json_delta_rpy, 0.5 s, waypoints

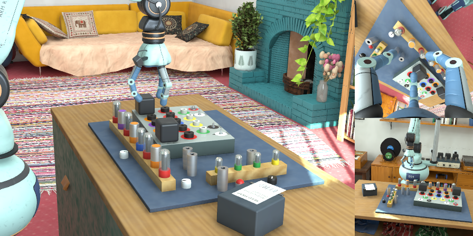R 417 -25 246, 0 0 -100, -25 97 0, 65, tips 0 -47 147, 32 19 147, -32 19 147. Base. Camera -61 -1370 646, 36 88 -31, 93 -37 1

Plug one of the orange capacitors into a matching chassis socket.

{"arm": {"position": {"x": 9.7, "y": -4.6, "z": -68.1}, "rotation": {"roll": -0.1, "pitch": -0.2, "yaw": 7.8}, "grip": 0.15, "thumb": {"thumb_x": 0.0, "thumb_y": 20.2, "thumb_z": -2.4}, "index": {"index_x": -16.8, "index_y": -9.5, "index_z": -5.1}, "middle": {"middle_x": 16.7, "middle_y": -9.5, "middle_z": -5.1}}, "base": {"forward": -0.1, "left": 0.2, "turn_left": 0.0}}
